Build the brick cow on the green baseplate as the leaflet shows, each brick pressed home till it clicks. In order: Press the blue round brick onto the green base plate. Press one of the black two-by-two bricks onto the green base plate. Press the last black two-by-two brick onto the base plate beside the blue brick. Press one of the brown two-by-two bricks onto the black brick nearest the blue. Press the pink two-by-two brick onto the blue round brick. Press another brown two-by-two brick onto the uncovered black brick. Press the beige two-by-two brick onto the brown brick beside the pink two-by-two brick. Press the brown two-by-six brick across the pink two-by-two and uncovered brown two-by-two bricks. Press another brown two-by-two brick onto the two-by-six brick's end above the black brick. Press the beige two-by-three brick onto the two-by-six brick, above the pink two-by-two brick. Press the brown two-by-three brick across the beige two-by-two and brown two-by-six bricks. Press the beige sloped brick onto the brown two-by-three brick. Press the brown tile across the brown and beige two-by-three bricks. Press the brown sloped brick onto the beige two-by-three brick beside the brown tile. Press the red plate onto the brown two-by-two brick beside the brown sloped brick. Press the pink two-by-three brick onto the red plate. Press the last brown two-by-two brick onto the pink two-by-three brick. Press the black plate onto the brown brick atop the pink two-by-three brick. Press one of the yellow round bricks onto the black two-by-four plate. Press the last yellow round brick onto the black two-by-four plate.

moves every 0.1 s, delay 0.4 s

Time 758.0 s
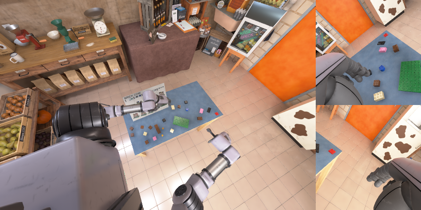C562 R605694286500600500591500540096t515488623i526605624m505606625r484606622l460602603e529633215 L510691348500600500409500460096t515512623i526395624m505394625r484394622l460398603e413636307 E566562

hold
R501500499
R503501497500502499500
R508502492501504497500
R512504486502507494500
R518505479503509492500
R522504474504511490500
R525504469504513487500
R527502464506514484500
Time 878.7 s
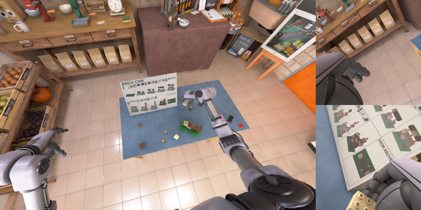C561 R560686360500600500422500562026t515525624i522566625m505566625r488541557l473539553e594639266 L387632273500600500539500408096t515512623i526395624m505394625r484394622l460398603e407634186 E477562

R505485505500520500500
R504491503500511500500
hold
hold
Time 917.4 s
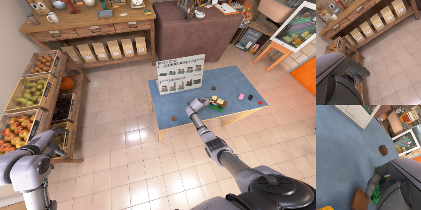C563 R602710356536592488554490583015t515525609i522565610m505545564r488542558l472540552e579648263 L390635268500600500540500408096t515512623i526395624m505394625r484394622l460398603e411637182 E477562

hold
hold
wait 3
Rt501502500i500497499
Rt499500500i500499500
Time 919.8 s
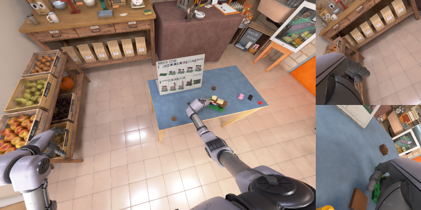C563 R602710356536593488554490583025t516519608i523574609m505544574r489540566l473537559e580648262 L390635268500600500540500408096t515512623i526395624m505394625r484394622l460398603e411637182 E477562

R499495501506501517500
R499496501507501517500
R499496501507500517500
R499497501505500514500
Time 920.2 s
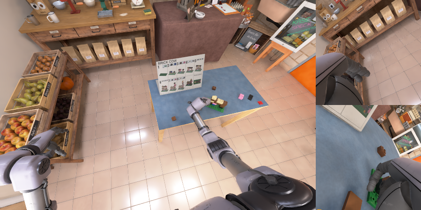C563 R601707357527596491555492583025t516519608i523574609m505544574r489540566l473537559e585648260 L390635268500600500540500408096t515512623i526395624m505394625r484394622l460398603e411637182 E477562

hold
hold
hold
R500500499
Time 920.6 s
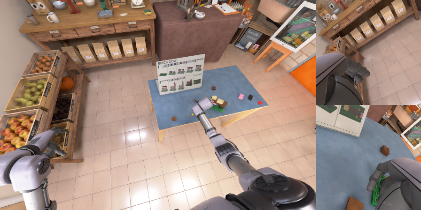C563 R600705357504600500557498582025t516519608i523574609m505544574r489540566l473537559e594647256 L390635268500600500540500408096t515512623i526395624m505394625r484394622l460398603e411637182 E477562

hold
hold
hold
hold
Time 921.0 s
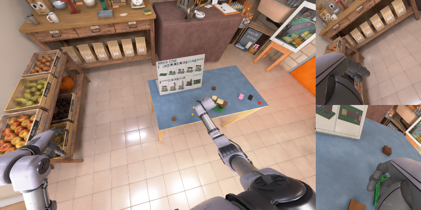C563 R600705358500600501557500582025t516519608i523574609m505544574r489540566l473537559e595647256 L390635268500600500540500408096t515512623i526395624m505394625r484394622l460398603e411637182 E477562

R500507500
R500514500
R499516500
R500514500
R500510500
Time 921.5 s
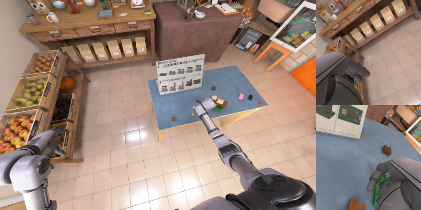C563 R600706358500600500557500582025t516519608i523574609m505544574r489540566l473537559e594647256 L390635268500600500540500408096t515512623i526395624m505394625r484394622l460398603e411637182 E477562

R500506500
hold
R500501500500500501500
hold
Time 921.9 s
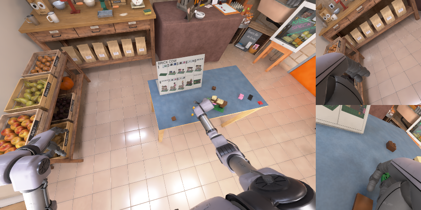C563 R600712357500600500557500582025t516519608i523574609m505544574r489540566l473537559e592647257 L390635268500600500540500408096t515512623i526395624m505394625r484394622l460398603e411637182 E477562

hold
Rt500503500i500499500
Rt500506500i500495500
hold
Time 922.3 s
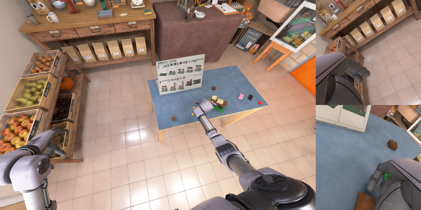C563 R600712357499600500557500582025t516519608i523574609m505544574r489540566l473537559e592647257 L390635268500600500540500408096t515512623i526395624m505394625r484394622l460398603e411637182 E477562

Ri500495500
Ri500495500
Ri500495500
Rt500501500i500498500
R500500500t500499499
